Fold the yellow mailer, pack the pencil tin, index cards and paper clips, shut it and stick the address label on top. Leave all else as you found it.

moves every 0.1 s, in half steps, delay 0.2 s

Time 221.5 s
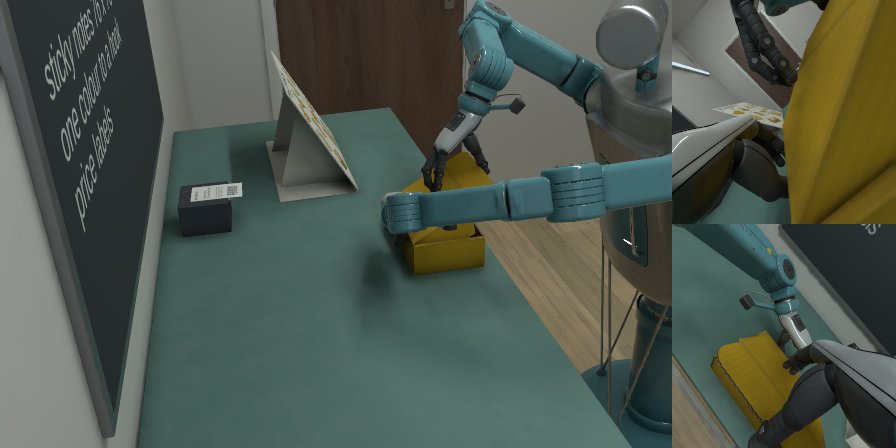C527 R554653595514599506407516466096t516488623i521601625m504601625e579596674 L521678589494591542513542410026t515474624i521433625m504433626e588629523

Rt499507502
R500504500496500507500t499507502
R502508501492500519500t498508502
R499512502491500522500t498509502
R497514501494500521500t498510502 Li500499500
R496512501495498515500
Rt498512503
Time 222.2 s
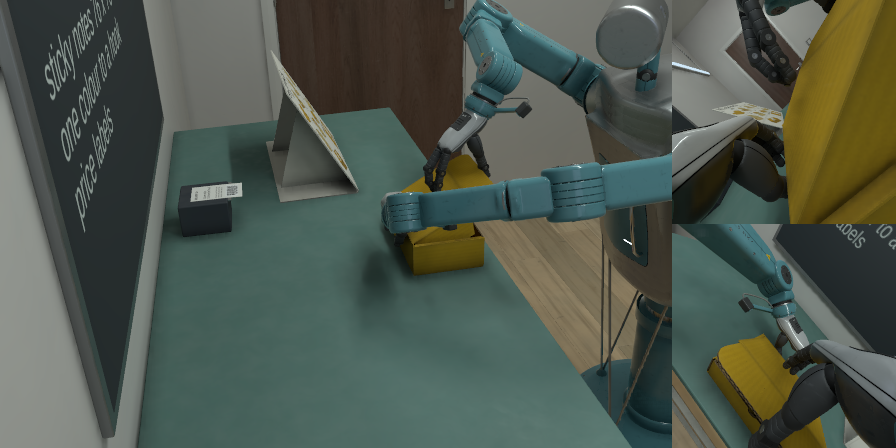C527 R554654595503600501406503465096t516488623i521601625m504601625e580595677 L521678589494591542514542410026t515474624i521433625m504433626e588629523

R494506500t498513503 Li502499501
R494506500499500502500
Rt498515503
R494504500 Li502500500
R494504500499500502500t498516504
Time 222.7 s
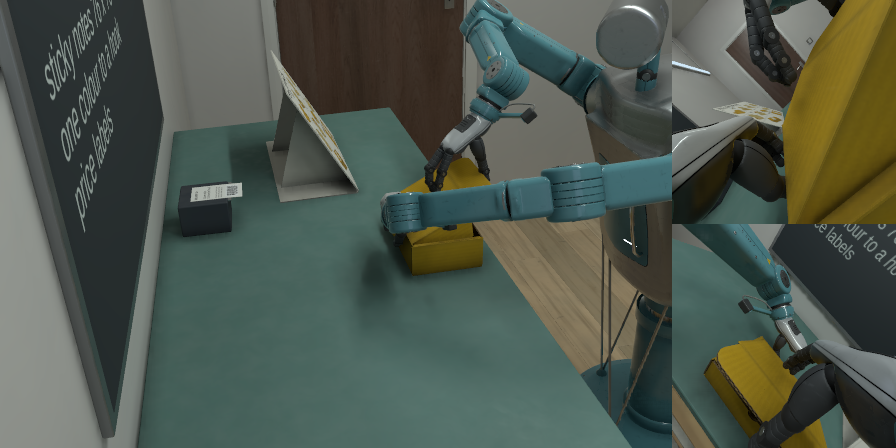C527 R554655595498600499406498465096t516488623i521601625m504601625e580594677 L520678589494591542514542410027t515474624i521432626m504433626e588629523

R492508500498500508500
R489512501494500513500t498517504
R487514500491500522500t497519504e502498507
R485518502489500528500t497522505e501500503 Li502501500
R480526502491500531500t496524505
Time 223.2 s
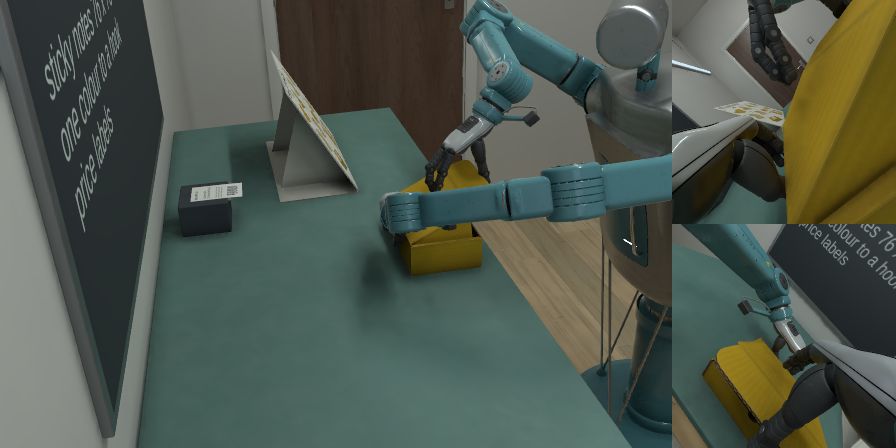C527 R554656595490599496407489465096t517486622i521601625m504601625e581594678 L520678589493591541515542410027t515474624i520432626m504433626e588629523

R472536502489500530500t496526505 Li502501499
R465538498490500524500t495528505 Li503501499
R466536494493500515500t496520502
R466528494499500504500t498510500
R464524495504500495500t499503500e491514495
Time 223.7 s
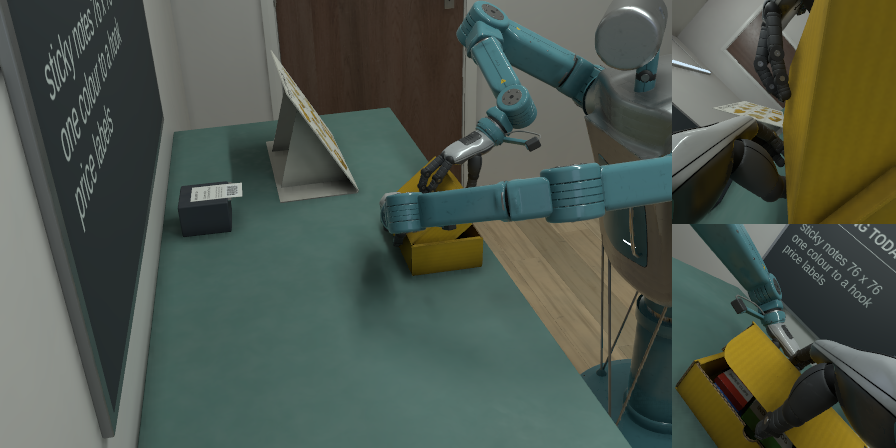C527 R548662595471595489411469467081t514505627i521601625m504601625e579597677 L520678589494591542514542410026t515474624i522433625m504433626e588629523

R462518495506500487500t500498500e495506494
R466514496507500483500t500494500e498502493
R478508497504500487500t501493499 Li500500501
R494502500501500496500t501493499
R518490503498500506500t501493499
